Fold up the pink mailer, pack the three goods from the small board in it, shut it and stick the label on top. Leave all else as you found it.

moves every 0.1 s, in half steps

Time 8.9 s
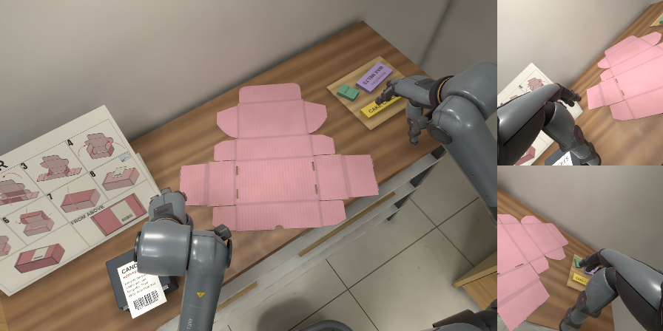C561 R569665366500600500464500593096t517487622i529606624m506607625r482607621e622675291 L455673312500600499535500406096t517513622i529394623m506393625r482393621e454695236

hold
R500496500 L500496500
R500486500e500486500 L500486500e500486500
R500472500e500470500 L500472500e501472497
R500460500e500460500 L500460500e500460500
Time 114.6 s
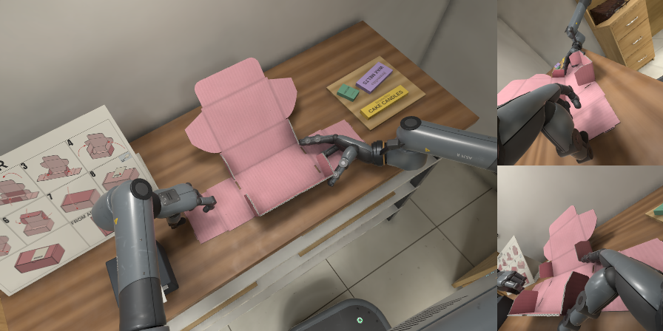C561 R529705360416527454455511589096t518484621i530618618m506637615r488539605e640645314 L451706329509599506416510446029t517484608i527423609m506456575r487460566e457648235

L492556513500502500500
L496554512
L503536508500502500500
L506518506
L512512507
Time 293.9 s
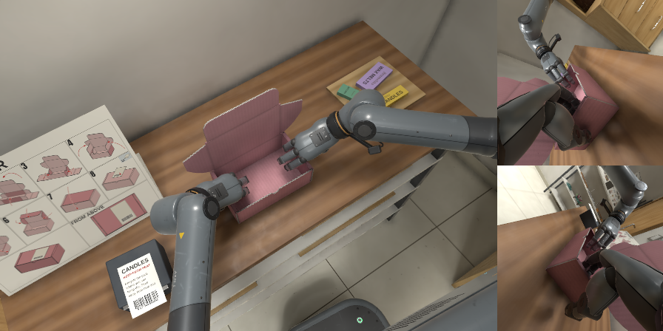C561 R517702365469591529417489446062t517508624i527586625m506586625r487543575e628640328 L473702340491591541412511454033t517478623i526429624m506428624r487459574e466655225

R506452491497508499500r500499495 L503446486498488497500r500501495
R517440486494516499500r500498493 L504434473497478492500r500501494e512502466
R531436492493524500500 L501440473495472489500e519506466
R538440504491530501500r500498496 L494452480494468487500e520508475
R545456526488532500500 L487462487494466487500
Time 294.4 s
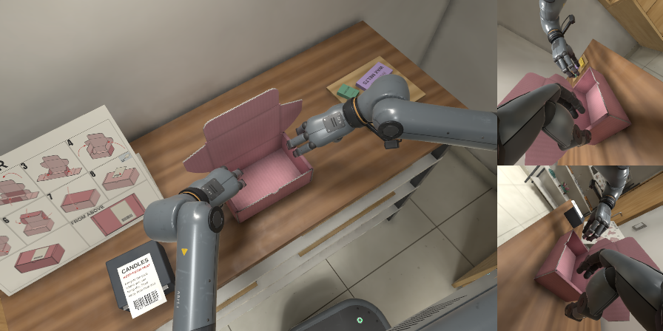C561 R525686364475593529407486465062t517507624i527586625m506586625r487541568e637636325 L472687334490593535426517434033t517478623i526429624m506428624r487460567e469656218

R548474545487534499500 L483472492495466489500
R551484553489534498500 L481478493495468489500
R551484553490532499500 L481480493496468486500
R554484553490532499500 L481482493496466486500
R554484553490534499500 L481482493495466489500
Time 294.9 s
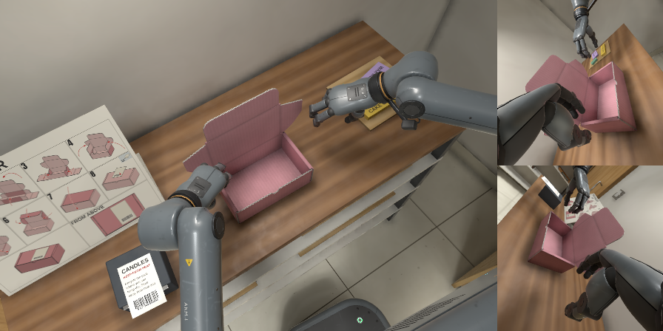C561 R539680379485596525401485498062t517507624i527586625m506586625r487540567e644633322 L467681332492596528453521414033t517478623i526429624m506428624r487460567e475658215

R555484555490534499500 L480482494495466489500
R553484556490534499500 L481482496494466487500e530512507
R552484554490534499500 L480484494494466487500e531512511
R552484554490532499500 L480482494495466489500
R554484553490532499500 L480482494495466489500
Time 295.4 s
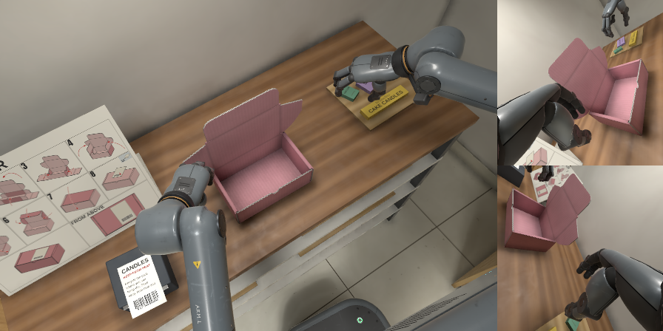C561 R554676394493598518406487531062t517507624i527586625m506586625r487540567e648630321 L462675331495598521486520403033t517478623i526429624m506428624r487460567e483661217

R554482553490534499500 L480482494495468489500
R553482556490534499500 L480482494494466487500
R553484556490532499500 L480482494494466487500
R553484556490532499500 L480482494495466489500
R554484553490534499500 L480482494495468489500
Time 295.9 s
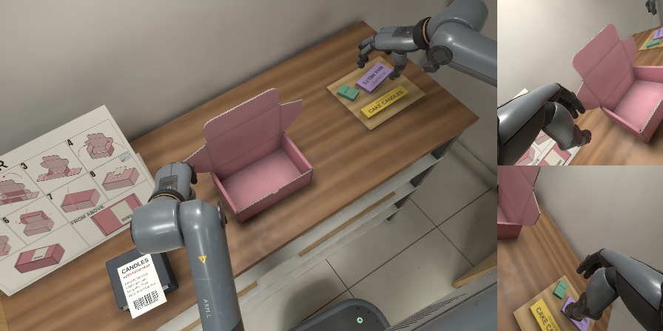C561 R569671410498600510420492560062t517507624i527586625m506586625r487540567e648628323 L457670329501599516520515403033t517478623i526429624m506428624r487460567e488663222

R554482553490534499500 L480482494494468487500
R552482554490532499500 L480482494494466487500e501502521
R553482556490534499500 L480482494494466487500e487498513
R550484551490532499500 L482482495495468489500e487498513
R530490531494518499500 L489490498498480494500
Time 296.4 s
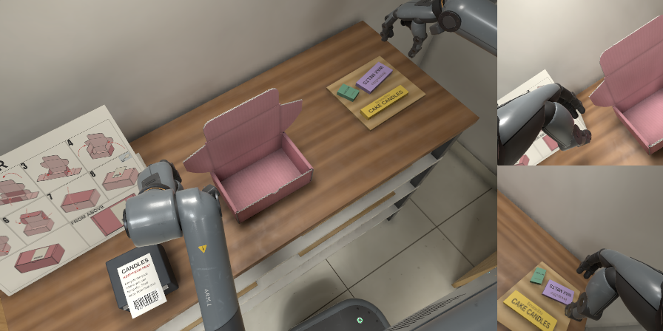C561 R583667424499600500442500581062t517507624i527586625m506586625r487540567e645625328 L452665327509599513549507413033t517478623i526429624m506428624r487460567e487663227

hold
hold
hold
hold
L500500500
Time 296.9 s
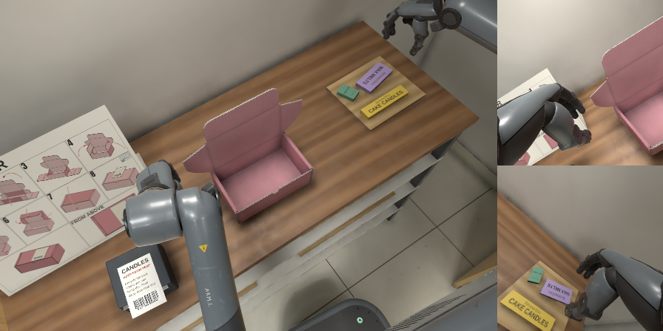C561 R583667424500600500442500582062t517507624i527586625m506586625r487540567e645624329 L452665327509599513550507414033t517478623i526429624m506428624r487460567e487664227

R502500499
R502500496
hold
hold
hold
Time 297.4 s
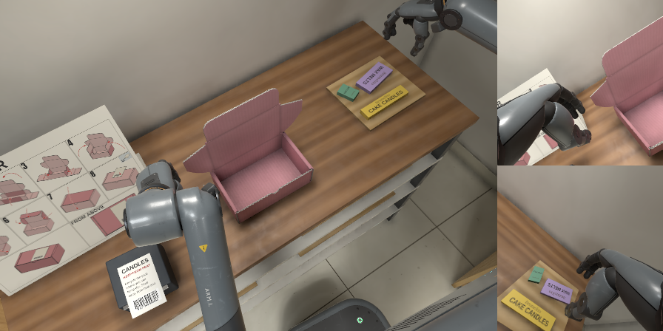C561 R583667424500600500442500582062t517507624i527586625m506586625r487540567e645624328 L452665327509599513550507414033t517478623i526429624m506428624r487460567e487664227

R493532514500494500500t500497500i500503500m500503500
R487564528500488500500t500491500i501509500m500508500
R483576533500486500500m500508500
R485574531500486500500
R485574529500486500500
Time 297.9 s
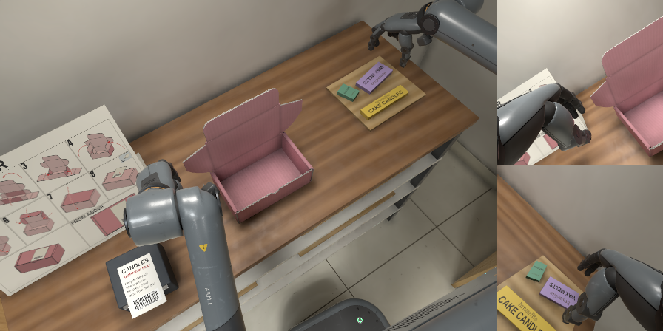C561 R580684431500600499433500575079t517499624i528594625m506595625r487540567e636628333 L452665327509599513550507414033t517478623i526429624m506428624r487460567e487664227

R486566526502486499500
R491540515
hold
hold
hold
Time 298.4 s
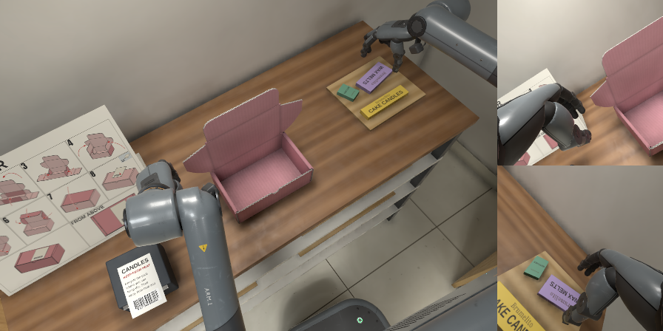C561 R578691434500600500430500571080t517498624i528595625m506595625r487540567e628629336 L452665327509599513550507414033t517478623i526429624m506428624r487460567e487664227

hold
R499500503
hold
R501500502
hold
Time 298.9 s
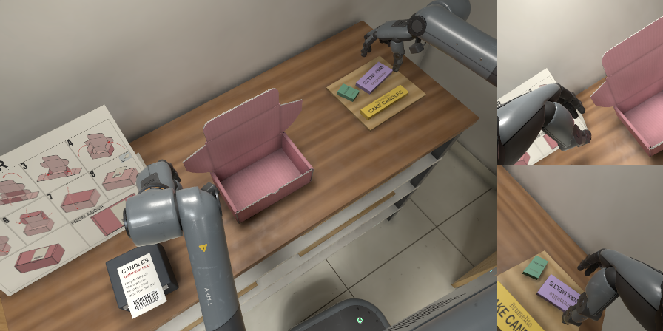C561 R579691434500600500430500571080t517498624i528595625m506595625r487540567e628629336 L452665327509599513550507414033t517478623i526429624m506428624r487460567e487664227

hold
hold
R500522500
R500546500
R498552501500498500500
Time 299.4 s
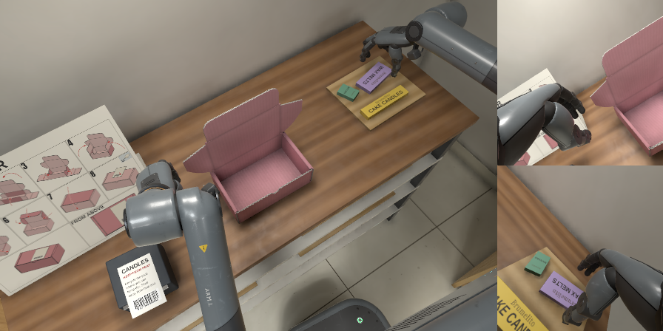C561 R579697434500600500430500571080t517498624i528595625m506595625r487540567e625631336 L452665327509599513550507414033t517478623i526429624m506428624r487460567e487664227

R499548503
R499542503
R500536500
R502528499
R501526497
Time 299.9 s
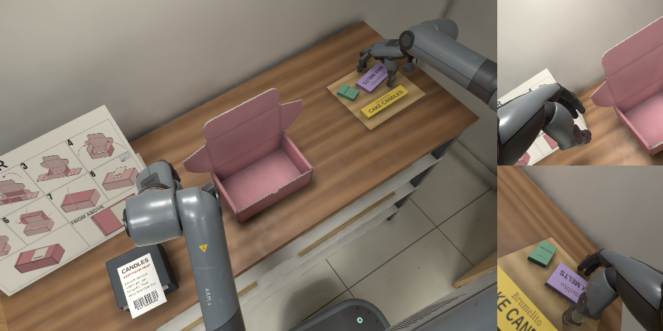C561 R579707434500600500429500571080t517498624i528595625m506595625r487540567e618632337 L452665327509599513550507414033t517478623i526429624m506428624r487460567e487664227

R500514500
R500506500
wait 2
Rt500505500i500496500m500495500
hold
Rt500505500i500496500m500495500
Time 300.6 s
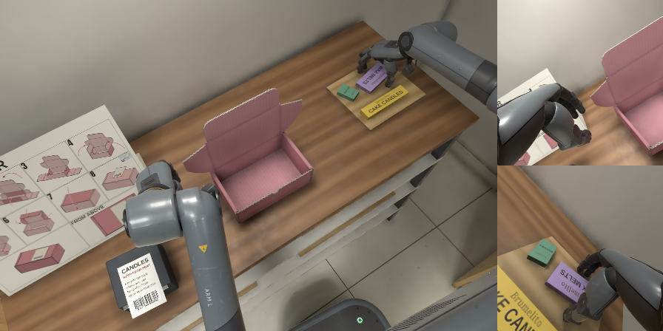C561 R578708435500600501429499571074t517501624i528591625m506591624r487540567e617632337 L452665327509599513550507414033t517478623i526429624m506428624r487460567e487664227

Rt500505500i500496500m500495500
Rt500505500i500496500m500495500
Rt500505500i500496500m500495500
Rt500505500i500496500m500495500
Rt500505500i500496500m500495500
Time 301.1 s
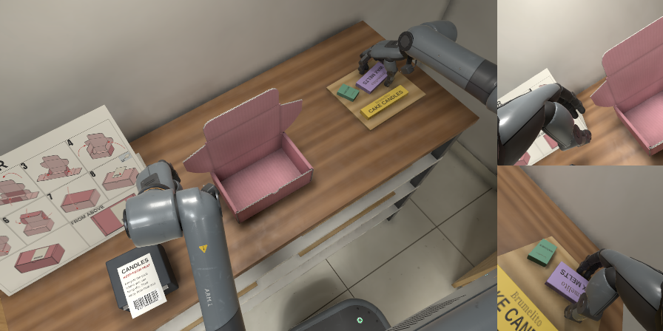C561 R579708435500600500429500571064t517505623i527585625m506586624r487540567e617632337 L452665327509599513550507414033t517478623i526429624m506428624r487460567e487664227

Rt500505500i500496500m500495500
Rt500506500i500496500m500495500
Ri500496500m500495500
Rt500506500i500495500m500495500
Rt500506500i500495500m500495500
